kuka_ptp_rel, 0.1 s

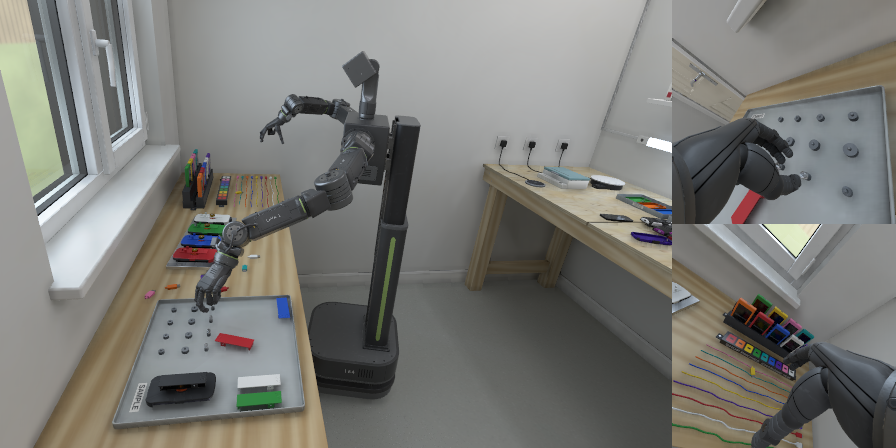R joints 102 72 -91 126 69 -75 56, 481 -266 1083, 0 -1 -100, 100 0 0, 81, tips 13 -11 103, 20 90 104, 5 89 105, -8 34 55, -18 33 50. L joints 34 82 -56 64 58 -44 64, 419 717 862, 1 0 -100, -43 -90 0, 22, tips 13 -22 104, 20 -56 105, 5 -57 106, -8 -34 55, -18 -32 50. Torso joints 738. Base. Camera 60 1562 1525, 4 -91 -42, -99 -8 8

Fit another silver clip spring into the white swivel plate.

R: GRIP(80.1)
L: PTP_REL {A1 -0.14, A2 -0.56, A3 -0.14, A4 -0.48, A5 -0.52, A6 0.16, A7 0.21}
